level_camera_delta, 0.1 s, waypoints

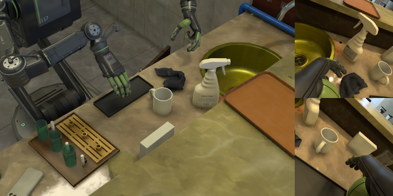R -91 1046 1102, 0 100 0, 70 -1 -71, 96, tips 15 -19 119, 21 113 120, 4 114 121, -12 114 117, -28 108 100. L 164 1010 1312, -56 60 -57, -82 -27 51, 64, tips 15 -7 124, 24 -86 125, 6 -86 125, -10 -40 66, -21 -39 60. Base. Camera 1153, 2 71 70, 100 -2 0

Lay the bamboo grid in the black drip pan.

R495492494500500500500t500500500i500500499m500500500r499500501l500504497 L500500502500500502501t500500500i500501500m500501500r500500499l500500499 B500500500
